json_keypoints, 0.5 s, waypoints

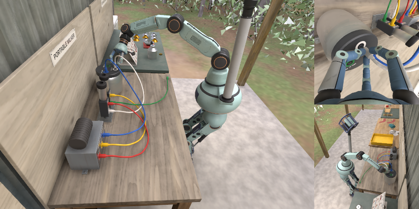R 676 112 1025, 13 66 -74, 21 71 67, 12, tips 0 -11 144, 14 7 145, -14 7 145. Base. Camera 215 1187 1607, 10 -77 -63, -98 -20 8
{"arm": {"points": [659.9, 33.2, 1113.4, 672.7, 101.1, 1014.0, 679.4, 123.9, 1035.6], "thumb": [0.0, -11.0, 144.5], "index": [14.0, 7.1, 145.4], "middle": [-13.7, 7.1, 145.0]}, "base": [0.0, 0.0, 0.000]}

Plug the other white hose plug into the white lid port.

{"arm": {"points": [663.8, 32.8, 1112.4, 677.7, 105.1, 1017.1, 681.9, 119.3, 1030.6], "thumb": [0.0, -8.6, 143.5], "index": [-10.0, 2.1, 132.4], "middle": [6.6, 0.3, 133.3]}, "base": [0.0, 0.1, 0.000]}
